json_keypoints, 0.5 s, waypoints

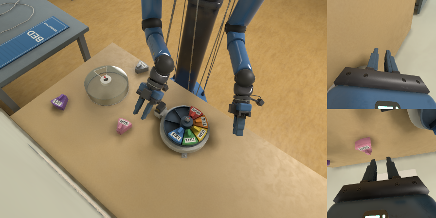R 538 -80 913, 69 -18 -70, 26 97 1, 30. L 455 325 890, 77 22 -60, 57 19 80, 21. Base. Camera 932 110 1677, -51 -12 -85, -34 94 7
{"right": {"points": [454.3, -58.5, 996.3, 531.3, -104.2, 912.5, 544.1, -56.0, 912.9]}, "left": {"points": [363.3, 297.9, 962.3, 466.9, 328.6, 906.3, 443.5, 321.0, 873.7]}, "base": [0.0, 0.0, 0.000]}

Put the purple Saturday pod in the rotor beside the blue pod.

{"right": {"points": [452.7, -250.6, 989.0, 532.6, -292.2, 905.9, 542.6, -243.3, 906.1]}, "left": {"points": [363.2, 297.9, 962.5, 466.8, 328.7, 906.4, 443.4, 321.0, 873.8]}}
